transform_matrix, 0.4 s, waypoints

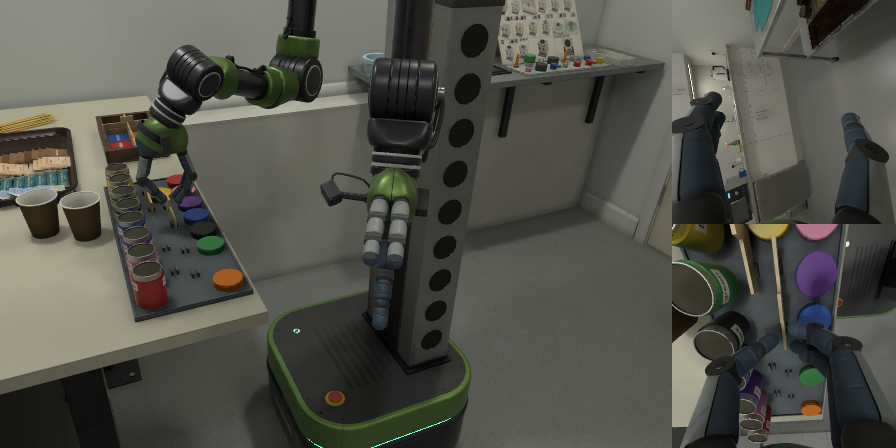R 462 29 819, 0 0 -100, -100 -1 0, 11, tips 0 -15 145, 12 13 146, -12 13 146. L 323 600 952, 48 75 -46, -25 -38 -89, 126, tips 0 75 145, 12 -74 147, -12 -74 147. Base. Camera 573 1020 1306, -36 -79 -50, -91 41 3
right matrix: 0.014 -1.000 -0.004 0.462 -1.000 -0.014 -0.003 0.029 0.003 0.004 -1.000 0.819; gripper: 0.011; thumb: 0.000 -0.015 0.145; index: 0.012 0.013 0.146; middle: -0.012 0.013 0.146
left matrix: 0.841 -0.247 0.482 0.323 -0.542 -0.383 0.748 0.600 0.000 -0.890 -0.456 0.952; gripper: 0.126; thumb: 0.000 0.075 0.145; index: 0.012 -0.074 0.147; middle: -0.012 -0.074 0.147
base: 0.000 0.000 0.000

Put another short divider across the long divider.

right matrix: 0.013 -1.000 -0.006 0.461 -1.000 -0.013 -0.003 0.029 0.003 0.006 -1.000 0.790
